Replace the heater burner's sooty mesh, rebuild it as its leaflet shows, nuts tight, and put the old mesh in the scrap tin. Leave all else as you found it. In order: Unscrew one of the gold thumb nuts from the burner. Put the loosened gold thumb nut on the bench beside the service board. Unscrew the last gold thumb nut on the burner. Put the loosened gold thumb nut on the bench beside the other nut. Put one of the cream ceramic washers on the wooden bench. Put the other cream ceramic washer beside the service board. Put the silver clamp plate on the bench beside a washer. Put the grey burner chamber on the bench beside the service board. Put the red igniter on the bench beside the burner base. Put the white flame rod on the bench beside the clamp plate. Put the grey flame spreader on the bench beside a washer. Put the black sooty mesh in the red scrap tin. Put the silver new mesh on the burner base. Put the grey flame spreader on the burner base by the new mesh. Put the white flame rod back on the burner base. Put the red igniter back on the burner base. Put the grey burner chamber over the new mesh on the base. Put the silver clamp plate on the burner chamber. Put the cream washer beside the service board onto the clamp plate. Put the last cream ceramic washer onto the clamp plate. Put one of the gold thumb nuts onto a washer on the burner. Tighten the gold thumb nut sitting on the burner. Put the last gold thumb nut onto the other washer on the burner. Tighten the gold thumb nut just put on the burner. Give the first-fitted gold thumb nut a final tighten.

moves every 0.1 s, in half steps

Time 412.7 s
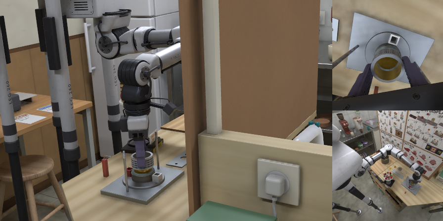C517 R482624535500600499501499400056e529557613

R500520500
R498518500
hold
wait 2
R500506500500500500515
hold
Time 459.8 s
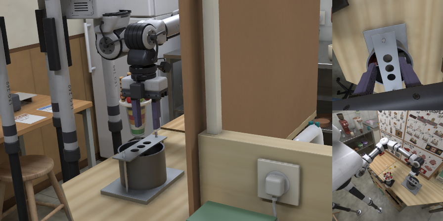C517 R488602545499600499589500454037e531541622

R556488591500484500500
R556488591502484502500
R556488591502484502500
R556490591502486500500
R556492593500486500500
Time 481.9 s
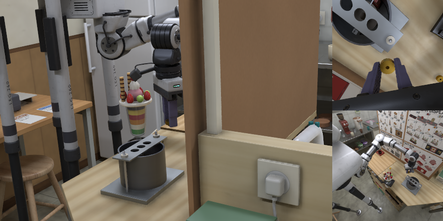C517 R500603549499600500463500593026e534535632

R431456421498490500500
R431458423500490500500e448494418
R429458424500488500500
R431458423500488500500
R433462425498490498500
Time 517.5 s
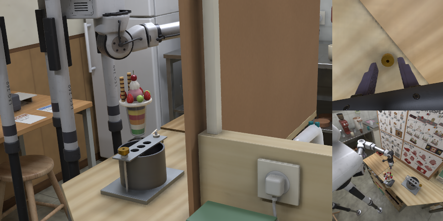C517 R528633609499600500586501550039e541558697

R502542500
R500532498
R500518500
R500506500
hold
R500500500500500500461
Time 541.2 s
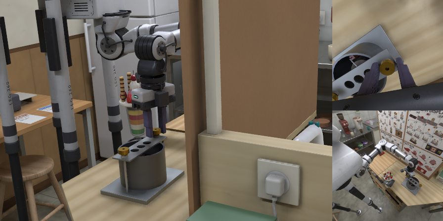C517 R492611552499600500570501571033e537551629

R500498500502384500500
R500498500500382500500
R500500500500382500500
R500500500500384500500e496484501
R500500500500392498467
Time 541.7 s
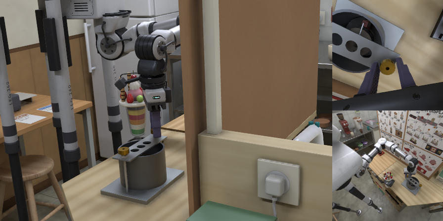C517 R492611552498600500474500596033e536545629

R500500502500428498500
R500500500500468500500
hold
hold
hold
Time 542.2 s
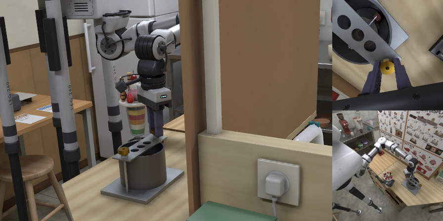C517 R492611552499600500452499588024e536543630

hold
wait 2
R500500500500548500500
R500500500500594500500
R500500500500614500500
R498500500500616500500
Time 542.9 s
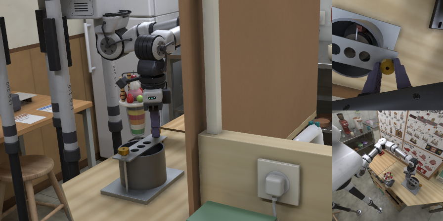C517 R492611551499600500513500599024e536546629

R498500500500618502500e506526499
R498500502500618502500
R498500502500616502500
R498500502500616502500
R498500502500616502500e504524499
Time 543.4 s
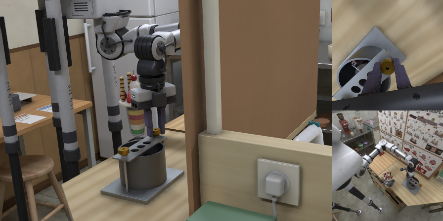C517 R492611551499600500592501538024e537551629

R500500502500618502500
R500500502500618502500
R500500502500616502500
R500500502500616502500
R500500502500616502500e502520500
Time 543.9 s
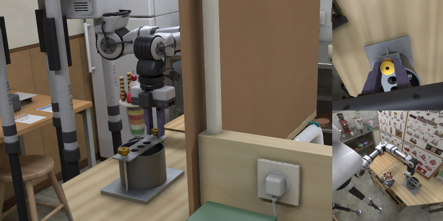C517 R492611551499600499579500439024e538555629

R500500502500618502500
R502500502502618502500
R502500502502616502500
R502500502502616502500
R502500502500616502500
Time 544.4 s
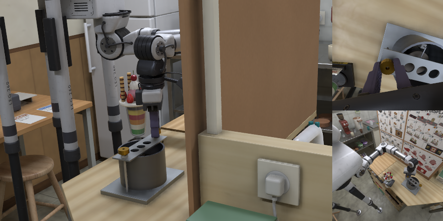C517 R491611552499600500487499401024e538559628

R502500502500616500500e499518496
R502500502500616500500
R502500500500618500500
R502500500500618500500
R502500500500616500500
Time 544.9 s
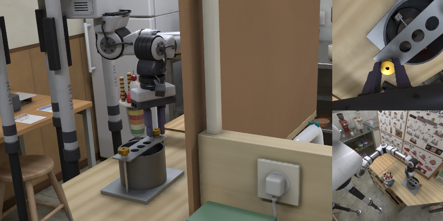C517 R492611552499600500412499453024e538562628

R502500500500616500500
R500500500500610502500e500514498
R500500500500570502500
R500500500500528500500
hold
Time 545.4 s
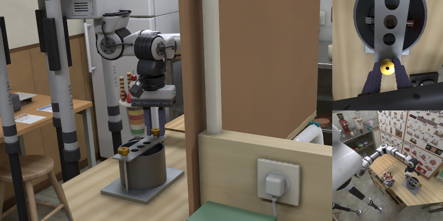C517 R492611552499600500403499524024e538564628

hold
R500500500500500500510
R500500500500500500509
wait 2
R500500500500492500500
R500500500500456500500
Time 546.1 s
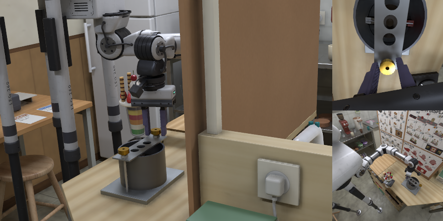C517 R492611552499600500403499523033e538564628

R500500500500418500500
R500500500500396500500
R500500500500392500500
R500500500500390500500
R500500500500390500500
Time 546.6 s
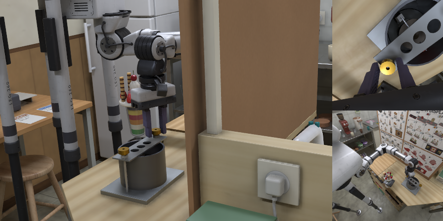C517 R492611552499600500414499448033e538561628

R500500500500392500500
R500500500500392500500
R500500500500392500500e500498500
R500500500500390500500
R500500500500390500500
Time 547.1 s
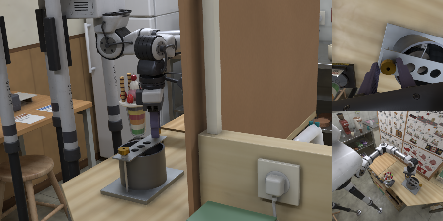C517 R492611552499600500505500400033e538560629

R500500500500392500500
R500500500502392500500
R500500500502392500500
R500500498500390500500
R500500500500390498500
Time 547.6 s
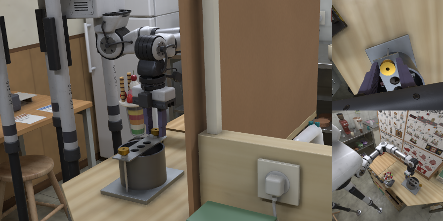C517 R492611552498600500586502448033e538556629

R500500500500392498500
R500500500500392500500
R500500500500392500500
R500500500500392500500
R500500500500392500500
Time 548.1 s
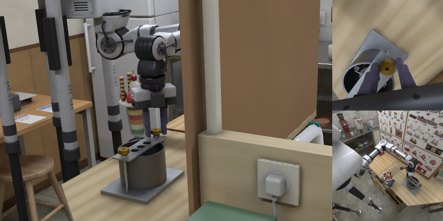C517 R492611552498600500591501541033e538552629

R500500500500390500500
R500500500502390498500
R500500500502392498500e495486497
R500500500500392500500
R500500500500398500500
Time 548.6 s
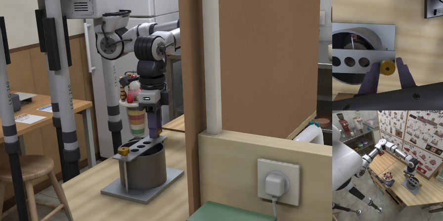C517 R492611552499600500516500599033e537548629

R500498500500434500500
R500498500500474500500
hold
R500500500500500500467
hold
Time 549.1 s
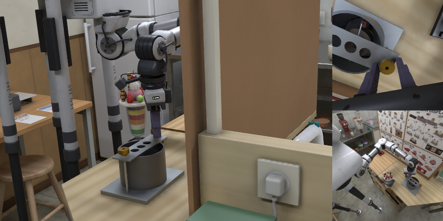C517 R492611552499600500487500599033e537546629

hold
hold
hold
hold
R500500500500508500500
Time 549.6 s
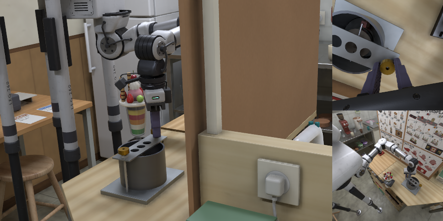C517 R492611552499600500487500599026e537546629

R500500500500544500500
R500500500500584500500
R500500502500606500500
R500500502500610500500
R500500502500610500500e504526497
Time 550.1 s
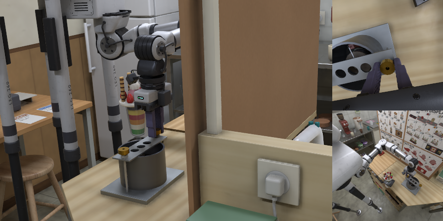C517 R492611551499600500561501579026e537549629

R500502502500610502500
R500502502500610502500
R500502502500610502500
R500502502500610502500
R500502502500610502500
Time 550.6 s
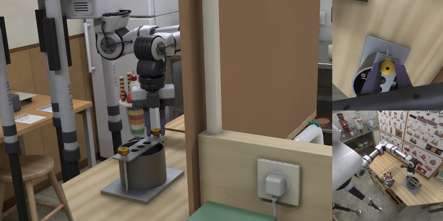C517 R492611551499600500600501492026e538554629

R500502502500610502500
R500502502500610502500
R500502502500608502500e502520500
R500502502500608502500
R500502502500610502500
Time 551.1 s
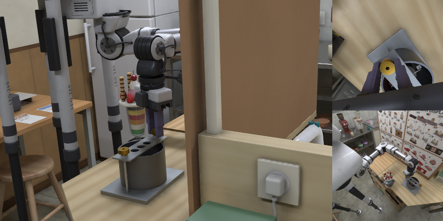C517 R492611551499600499549500413026e538558629

R500502502500610502500
R500502502502610502500
R502502502502610500500e499514496
R502502502500612500500
R502502502500612500500
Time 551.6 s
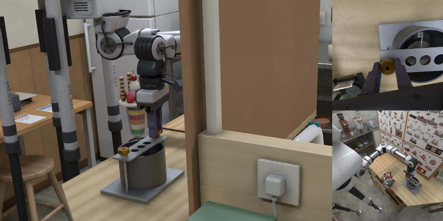C517 R492611552499600499455499411026e538561628

R500502500500610500500
R498500502502610500500
R500500502502610500500e500510498
R500500502500604500500
R500500500500570500500
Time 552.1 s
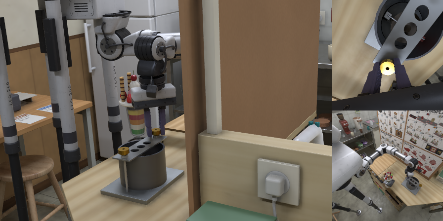C517 R492611552499600500402499482025e538563628

hold
hold
hold
R500500500500546500500
R500500500500582500510
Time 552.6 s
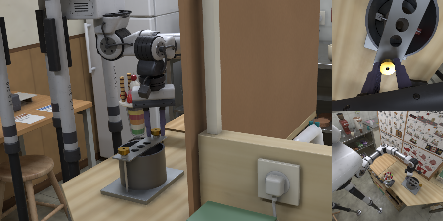C517 R492611552499600500400499506026e538563628

R500500500500566500500
R500500500500528500500
hold
R500498500500502500500
R500482500
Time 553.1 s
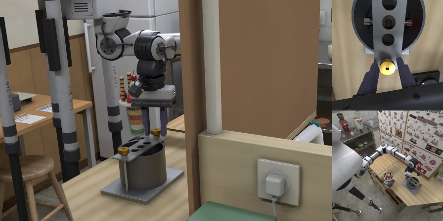C517 R492611552499600500404499527035e538563628

R500464498500500500504
R494450489500494500500
R485448476500488500500
R473458454500476500500
R461472434500466500500
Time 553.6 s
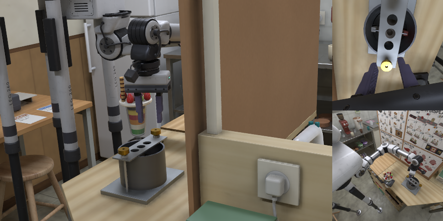C517 R488599545499600500401499515039e535557622

R453480423500462500500
R453482421500462500500
R455482423500462500500
R456484425500462500500
R461500434498466498500
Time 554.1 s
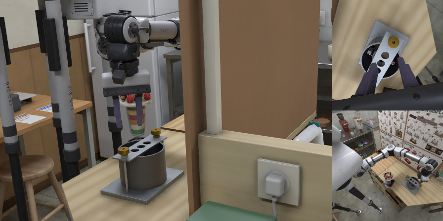C517 R476595525498600501402498481039e520552604

R470520449498474498500
R483538473498486500500
R494544491
R500530498
hold
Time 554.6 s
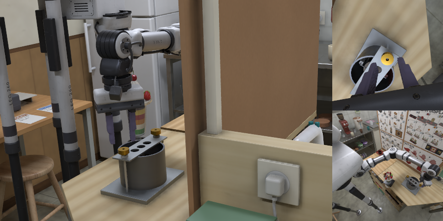C517 R473602520498600500404498472039e515555598

R500500500
hold
R500502500
R502518500500500498500e502514500
R502534500
R502538500
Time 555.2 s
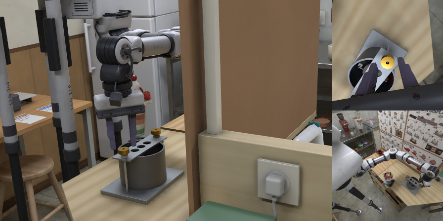C517 R473607520499600500404499472039e516557598

R500532500500492500500
R500518500498458500500
R500506500498418500500
R500500500500398500500
R500500500500394500500
